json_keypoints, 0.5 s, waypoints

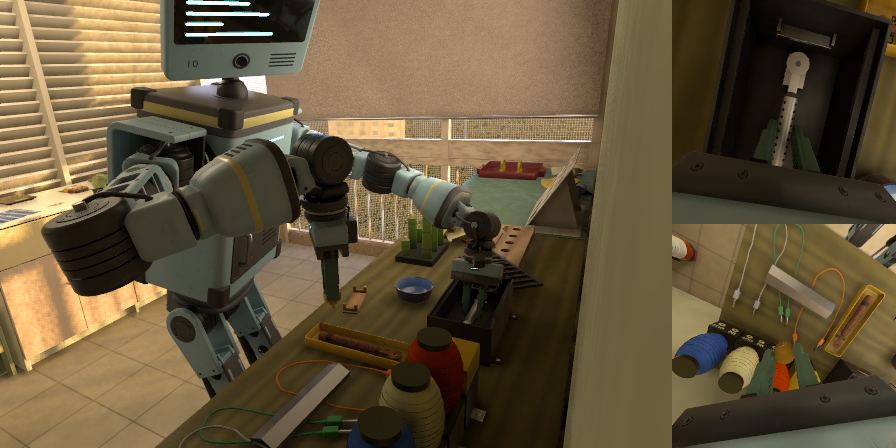R 375 -342 289, 0 0 -100, -45 90 0, 26. L 593 42 51, -7 -30 -95, -97 23 0, 21. Base. Camera 591 -940 609, -30 90 -32, 95 30 -6
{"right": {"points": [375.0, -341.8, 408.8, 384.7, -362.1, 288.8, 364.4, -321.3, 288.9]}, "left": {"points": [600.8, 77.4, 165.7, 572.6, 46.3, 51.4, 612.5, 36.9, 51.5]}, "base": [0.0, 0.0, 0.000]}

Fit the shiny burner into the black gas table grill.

{"right": {"points": [374.9, -341.9, 408.9, 378.9, -350.8, 288.9, 369.9, -332.9, 289.0]}, "left": {"points": [601.4, 80.7, 166.1, 583.4, 47.3, 51.8, 602.9, 42.7, 51.8]}, "base": [-0.1, 0.2, 0.000]}
